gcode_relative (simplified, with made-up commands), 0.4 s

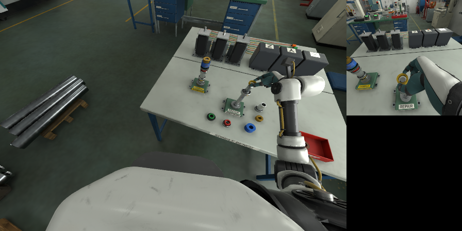R 568 -373 249, 37 52 -77, 82 -57 0, 20, tips 15 23 125, 15 71 125, 6 45 63, -10 43 56, -22 42 51. Base. Camera 58 3 693, 50 6 -86, 11 -99 0

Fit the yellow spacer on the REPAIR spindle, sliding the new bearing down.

G91 G1 X-0.5 Y0.0 Z-19.8 A0.0 B0.0 C0.0 S4.4
